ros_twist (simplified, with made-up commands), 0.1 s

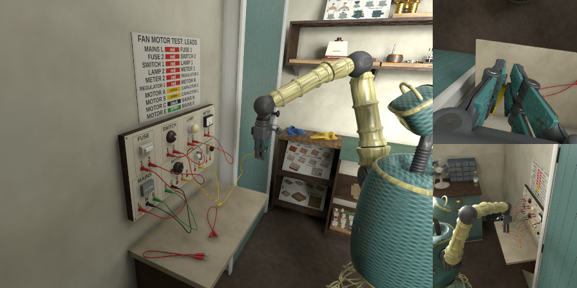R 587 -184 1054, -3 -8 -100, 46 88 -8, 10. Base. Camera 617 921 1500, 15 -93 -34, -99 -17 2

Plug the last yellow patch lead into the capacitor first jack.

twist: {linear: {x: -0.063, y: -0.051, z: 0.190}, angular: {x: -0.04, y: 0.05, z: 0.54}}
gripper: {position: 0.000}
cmd_vel: {linear: {x: 0.000, y: 0.000}, angular: {z: 0.00}}
